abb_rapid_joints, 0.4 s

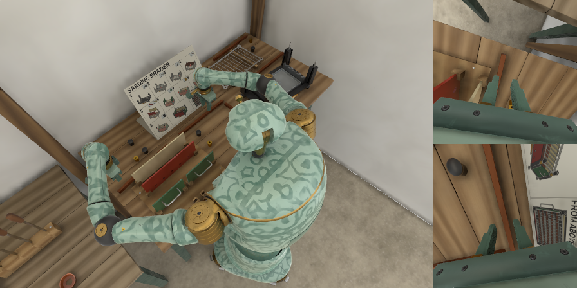R joints 81 33 -69 80 112 -118 -7, 582 -215 868, 0 0 -100, 100 0 0, 34. L joints 82 50 -67 84 118 -120 -13, 563 343 901, 0 0 -100, 100 10 0, 25. Torso joints 262. Base. Camera -97 340 1912, 39 -35 -85, -71 -70 -4
T_ROB_R: MoveAbsJ [80.7,33.1,-68.8,79.7,111.7,-118.4,-7.3], vmax, fine, tool0;
T_ROB_R: g_MoveTo 33.9;
T_ROB_L: MoveAbsJ [82.2,50.1,-66.7,83.7,118.1,-120.0,-13.1], vmax, fine, tool0;
T_ROB_L: g_MoveTo 24.8;
Set_torso [261.6];
Set_base [0.0,0.0,0.0];

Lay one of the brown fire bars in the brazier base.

T_ROB_R: MoveAbsJ [75.8,27.5,-69.4,75.8,103.0,-111.7,-9.0], vmax, fine, tool0;
Set_base [-0.1,0.1,0.0];
